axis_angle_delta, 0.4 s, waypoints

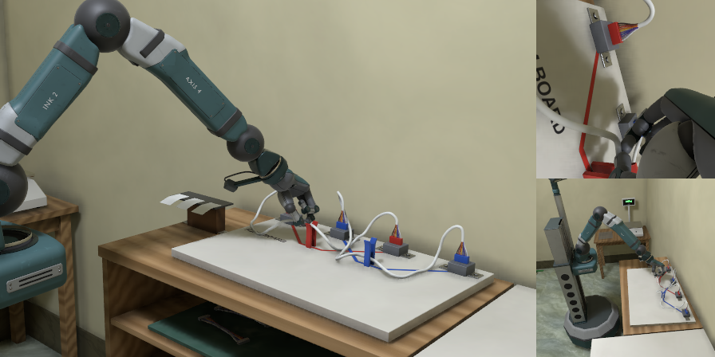R 583 -329 61, 2 -50 -87, 100 5 0, 0, tips 17 37 107, 19 52 109, 7 44 67. Base. Camera -618 -1063 505, 80 56 -24, 58 -82 2

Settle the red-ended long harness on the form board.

position: -0.8 -0.4 -2.9; rotation: 0.03 0.04 -1.00 0.5; thumb: 0.0 0.4 -0.2; index: 0.1 -0.4 -0.2; middle: 0.0 0.0 0.0
base: 0.0 0.0 0.0
